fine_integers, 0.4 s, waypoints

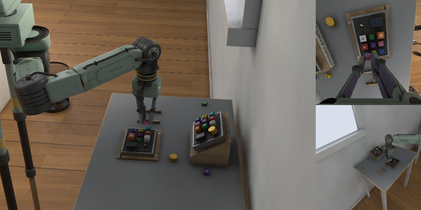R 621 -164 883, 1 1 -100, -96 29 -1, 17. Base. Camera 603 -1417 1694, 4 85 -52, 100 -3 2
62141,-16377,88337,-18698,25090,-5,1681,0,0,0

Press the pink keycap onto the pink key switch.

57425,-18086,87452,-20848,23442,36,902,-13,1,0
